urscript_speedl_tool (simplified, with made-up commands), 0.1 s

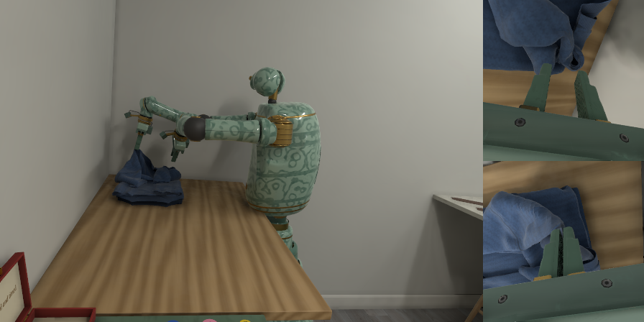R -465 330 1760, -21 98 -4, -18 0 98, 3. L -284 353 1735, -27 85 45, -24 -52 82, 30. Base. Camera 1319, 2 19 98, 99 -11 0

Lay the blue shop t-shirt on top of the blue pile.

right: speedl(in_tool([0.000, 0.000, 0.000, 0.00, 0.00, 0.00]), a=5)
right: rq_move(243)
left: speedl(in_tool([0.014, 0.010, 0.028, -0.47, -0.11, 0.14]), a=5)
left: rq_move(186)
set_base([0.000, 0.000, 0.00])
